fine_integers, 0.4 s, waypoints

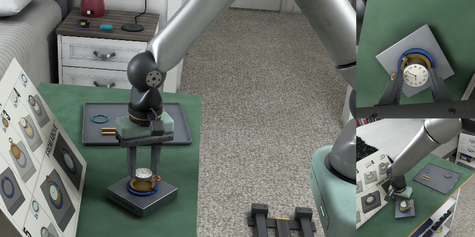R 522 77 73, 0 0 -100, 90 43 0, 39. Base. Camera 441 1099 708, 1 -90 -45, -100 -5 6
52202,7658,7290,16772,26562,-89,3864,0,0,0

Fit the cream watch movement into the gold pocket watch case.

52161,7791,6590,16792,26546,-30,3277,7,-4,-5
